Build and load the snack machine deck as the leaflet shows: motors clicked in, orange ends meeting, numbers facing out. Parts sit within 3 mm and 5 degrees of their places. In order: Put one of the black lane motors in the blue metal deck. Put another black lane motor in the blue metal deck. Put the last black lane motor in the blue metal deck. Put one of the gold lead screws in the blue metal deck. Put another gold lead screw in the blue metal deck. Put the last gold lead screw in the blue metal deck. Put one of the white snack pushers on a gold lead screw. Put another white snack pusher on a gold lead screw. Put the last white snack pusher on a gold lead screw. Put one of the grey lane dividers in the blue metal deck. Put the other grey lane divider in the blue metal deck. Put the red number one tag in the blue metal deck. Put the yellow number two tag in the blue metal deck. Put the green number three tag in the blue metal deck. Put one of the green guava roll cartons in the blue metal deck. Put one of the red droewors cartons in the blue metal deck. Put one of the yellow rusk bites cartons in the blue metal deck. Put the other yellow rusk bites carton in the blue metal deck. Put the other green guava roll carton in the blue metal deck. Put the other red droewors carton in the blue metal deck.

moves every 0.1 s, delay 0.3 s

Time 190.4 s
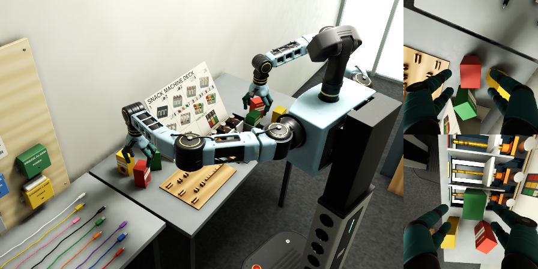C538 R567748610499600500411499546075t518454631i519545631m481545631r481455631e638678632 L445755529500600500404500527064t519540631i519460631m481460631r481540631e497694472

R532498517500456499500e533507502
R532501517500456499500e533509501
R533504517500456499500e532509499
R532507516500458499500
R531509515500459500500
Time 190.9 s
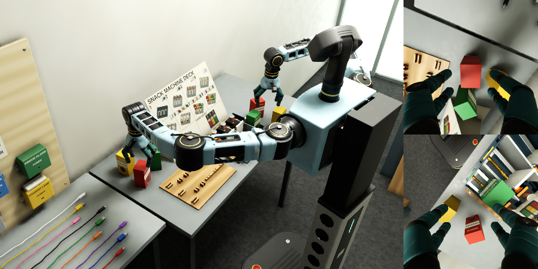C538 R580745618499600500401499485076t518454631i519546631m481546631r481454631e653679634 L445755529500600500404500527064t519540631i519460631m481460631r481540631e497694472

R528511514501463500500
R524514512501468500500
R519517509501475499500
R513518507500482499500
R508514503500490499500
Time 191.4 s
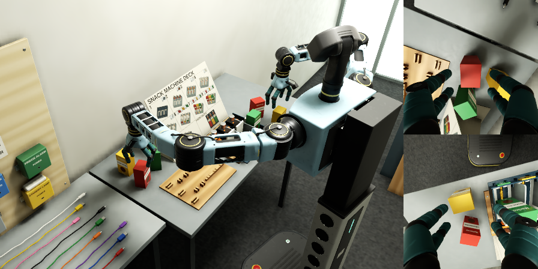C538 R593749624499600500428499431076t518454631i519546631m481546631r481454631e668684633 L446755529500600500404500527064t519540631i519460631m481460631r481540631e497694472

hold
hold
hold
hold
L501507500
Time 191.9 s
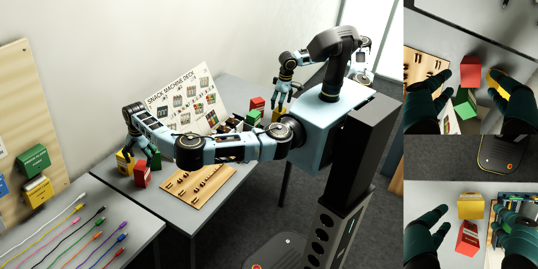C538 R597755627500600500443500418076t518454631i519546631m481546631r481454631e673687632 L445755529500600500404500527064t519540631i519460631m481460631r481540631e497694472

R501500500 L501514500
L501517500
L501516500
L501515499
L501514499t500495500i500505500m500505500r500495500
L501511499
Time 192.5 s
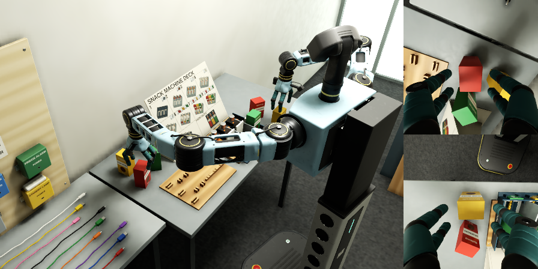C538 R597755627500600500443500418076t518454631i519546631m481546631r481454631e673687632 L445760530500600500404500527064t519540631i519460631m481460631r481540631e497696473

L501508500t500495500i500505500m500505500r500495500
L501504500t500495500i500505500m500505500r500495500
Lt500495500i500505500m500505500r500495500
Lt500495500i500505500m500505500r500495500
Lt500495500i500505500m500505500r500495500
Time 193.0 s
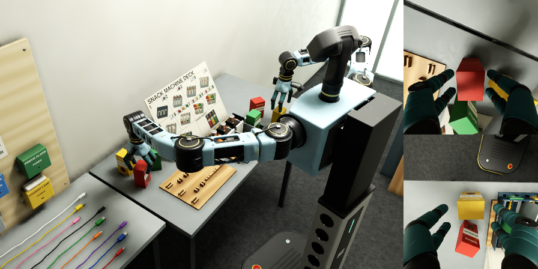C538 R597755627500600500443500418076t518454631i519546631m481546631r481454631e673687632 L445764530500600500404500527054t519535631i519464631m481465631r481535631e497697473

Lt500495500i500505500m500505500r500495500
Lt500495500i500505500m500505500r500495500
Lt500499500i500501500m500501500r500499500
Lt500496499i500506499m500506499r500494499
Lt500493498i500511497m500512497r500489497
Lt500490497i500515496m500515496r500486496
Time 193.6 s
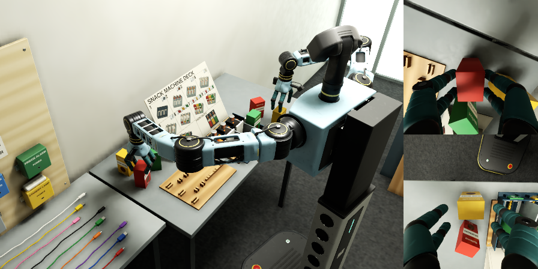C538 R597755627500600500443500418076t518454631i519546631m481546631r481454631e673687632 L445765530500600500404500527041t519528631i519471631m481471631r481528631e497697473

L502499500
hold
L502499500t500492498
Lr500488497
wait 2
L503491500
L506482499
L514472499500501500500
L524466499500502500500
L538464500500504500500
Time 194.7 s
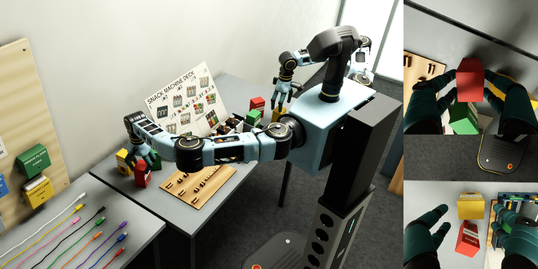C538 R597755627500600500443500418076t518454631i519546631m481546631r481454631e673687632 L446764530500600500404500527039t519527631i519471631m481472631r481527631e497697473

L550465501500505499500
L560468503500505499500
L564472506500505499500
L566477509499506499500
L567479512499506499500
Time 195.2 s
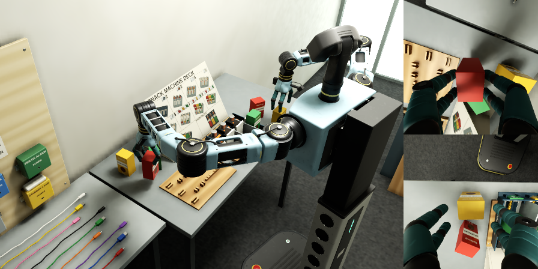C538 R597755627500600500443500418076t518454631i519546631m481546631r481454631e673687632 L459750530499600501405499531039t519527631i519471631m481472631r481527631e500694463

L567482516499506498500e499494503
L567484519500506498500e496492511
L566486523500507498500e493491519
L565488527500507499500e491489527
Re500499500 L563489531500507499500e489489536
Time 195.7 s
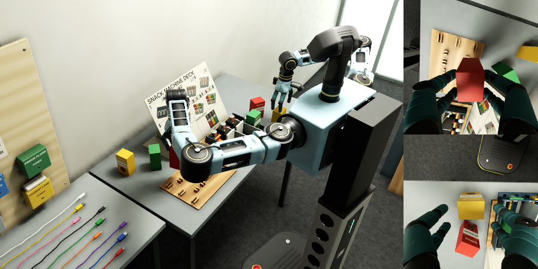C538 R597755627500600500443500418076t518454631i519546631m481546631r481454631e672687632 L484741534499600500408499538039t519527631i519471631m481472631r481527631e501693459

L561490534500507499500e489488545
L559491537500507498500e491487554
L558493540500507498500e494486560
L555494544500506499500
L553495547501506499500
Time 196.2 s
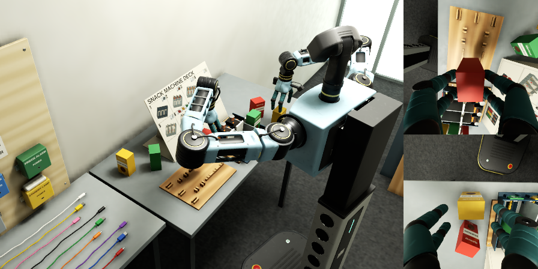C538 R597755627500600500443500418076t518454631i519546631m481546631r481454631e672687632 L511736546499600500412499547039t519527631i519471631m481472631r481527631e498688471

L550497548501506499500
L546499548501506499500
L538505541501505499500
L528513532501504499500
L517521519
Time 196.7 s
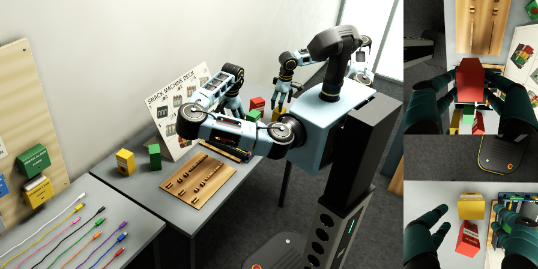C538 R597755627500600500443500418076t518454631i519546631m481546631r481454631e672686632 L534734565499600499416500555039t519527631i519471631m481472631r481527631e497683498

L508524508
L503518501
hold
L500502499
hold
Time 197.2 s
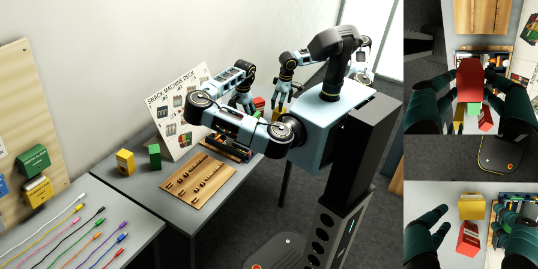C538 R597755627500600500443500418076t518454631i519546631m481546631r481454631e672687632 L545739578500600499419500559039t519527631i519471631m481472631r481527631e502684515

hold
hold
hold
L499500498
hold
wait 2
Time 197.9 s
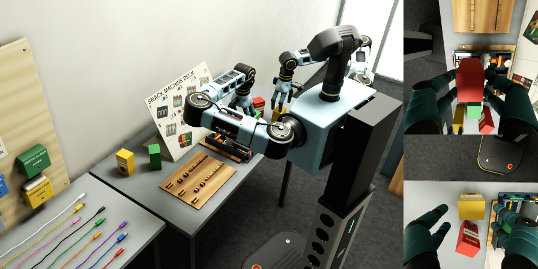C538 R597755627500600500443500418076t518454631i519546631m481546631r481454631e672687632 L545742578500600500419500559039t519527631i519471631m481472631r481527631e502685515

L498508499
L495516500500501500500
L494522501
L494523502
L496520501
L497518500
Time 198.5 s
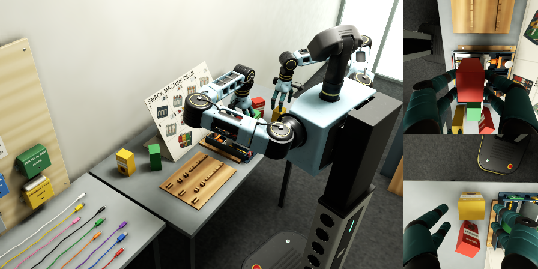C538 R597755627500600500443500418076t518454631i519546631m481546631r481454631e672687632 L544744578500600500420500559039t519527631i519471631m481472631r481527631e501687514

L498516500
L499515500
L499512500
L500509499
L500506499
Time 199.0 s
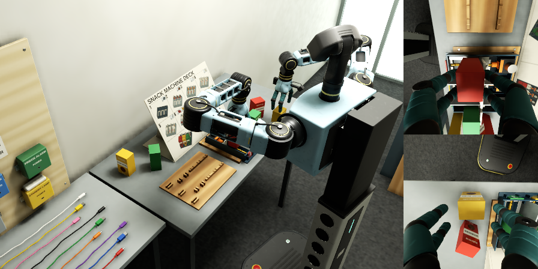C538 R597755627500600500443500418076t518454631i519546631m481546631r481454631e672687632 L542753579500600500420501560039t519527631i519471631m481472631r481527631e501691515

L500505499
hold
hold
hold
Lt500494499i500510498m500511498r500491498
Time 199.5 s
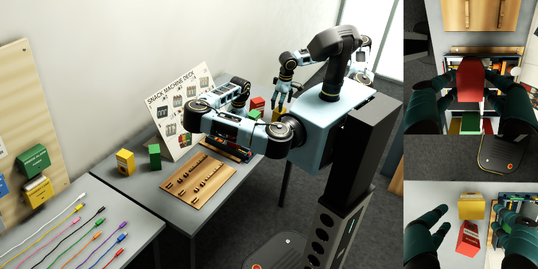C538 R597755627500600500443500418076t518454631i519546631m481546631r481454631e672687632 L542758579500600500420500560039t519527631i519471631m481472631r481527631e501693515

Lt500498500i500503500m500504500r500497500
Lt500501500i500499500m500499500r500501500
Lt500503500i500497500m500497500r500503500
Lt500505500i500495500m500495500r500505500
Lt500506500i500494500m500495500r500506500
Li500497500r500504500
Lt500502500m500498500
hold
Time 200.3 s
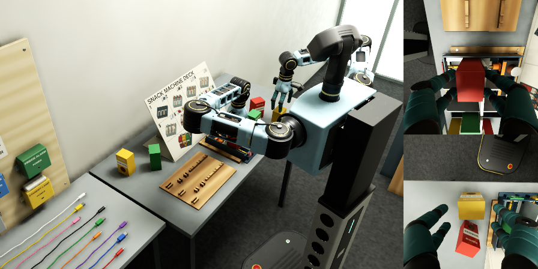C538 R597755627500600500443500418076t518454631i519546631m481546631r481454631e672687632 L542758579500600500420500560050t519532631i519467631m481467631r481532631e501693515

hold
L500493498e501494501
L500486498t500506500i500495500m500494500r500506500
L500475499
L498468498501499500500
L485470494501493499500m500498500
L468477488502486499500
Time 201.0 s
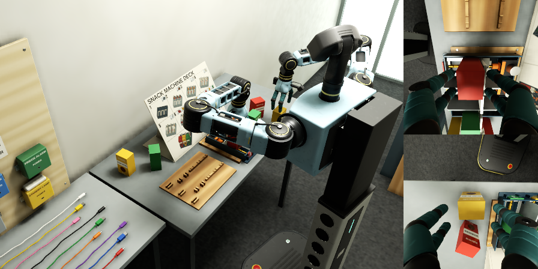C538 R597755627500600500443500418076t518454631i519546631m481546631r481454631e672687632 L542756579500600500420500560055t519535631i519465631m481464631r481535631e501691515

L452486484503480498500
L444492481503477498500
L440496480504475499500
L440499479504474499500
L440500479504474500500
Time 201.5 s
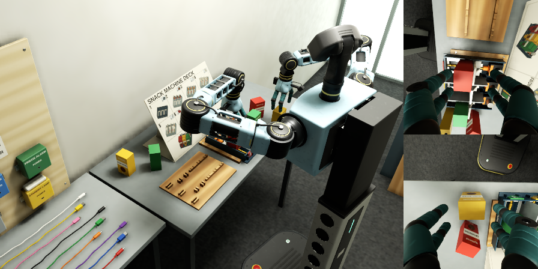C538 R597755627500600500443500418076t518454631i519546631m481546631r481454631e673687632 L531745576502600503411500546063t519540631i519461631m481460631r481540631e497688502

L440500479504473500500
L439501480504474500500e500503468
L439501480504474500500e502500472
L440502480504474501500
L440502480504474502500
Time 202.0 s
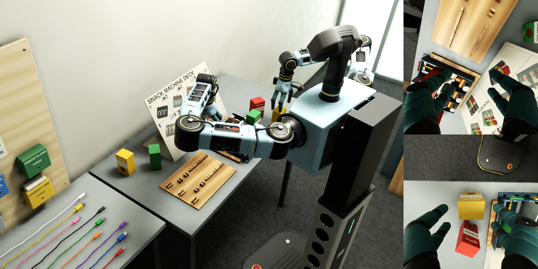C538 R597755627500600500443500418076t518454631i519546631m481546631r481454631e673687632 L507744568501600509401500512063t519540631i519461631m481460631r481540631e496690487

L441502480504474502500
L441503480504474502500
L440504480504473502500
L440504480504473503500
L441505481503474503500
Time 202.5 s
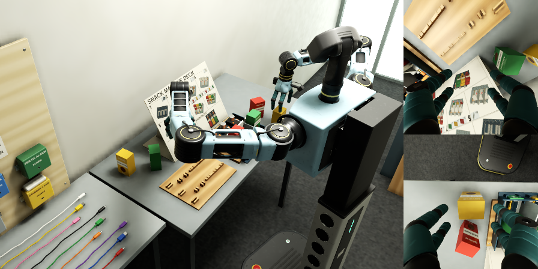C538 R597755627500600500443500418076t518454631i519546631m481546631r481454631e673687632 L481745560497599515404501474063t519540631i519461631m481460631r481540631e496691476

L441506481503474504500
L443507482503475504500
L445509482503476504500
L451509484502478504500e498500514
L457511486502481504500
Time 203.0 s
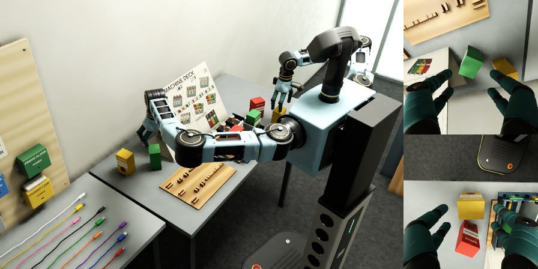C538 R597755627500600500443500418076t518454631i519546631m481546631r481454631e673687632 L454748552488598517421501439063t519540631i519461631m481460631r481540631e497693475

L467512490501485504500
L476514493501489503500
L487510496
L495505499500497502500
L500501500
